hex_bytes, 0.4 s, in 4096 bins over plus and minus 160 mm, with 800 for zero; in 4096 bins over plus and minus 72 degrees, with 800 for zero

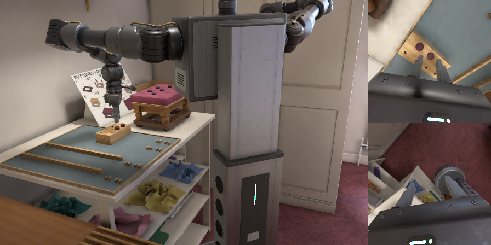R 399 322 1677, 0 100 0, 65 0 -76, 75. L -319 467 1421, 0 100 0, 7 0 -100, 33. Base. Camera 575, -1 33 94, 100 3 0

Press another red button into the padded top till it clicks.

8008008008008008005137D98288487FC8037F0B3E800800800
